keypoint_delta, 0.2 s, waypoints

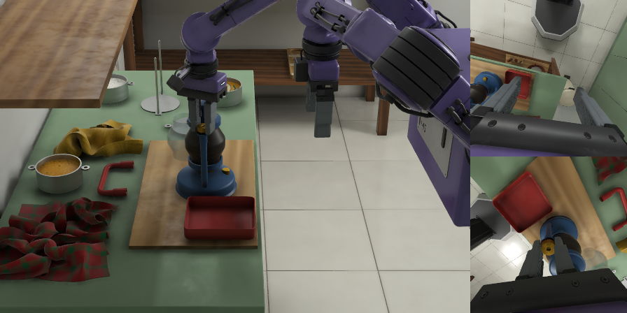R -72 766 1503, 0 100 0, -91 0 41, 23. L 149 640 1286, 0 100 0, 6 0 -100, 94. Base. Camera 972, 0 49 87, 100 0 0

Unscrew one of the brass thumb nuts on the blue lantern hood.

R500500501481500521520500478 L500500501 B500500500
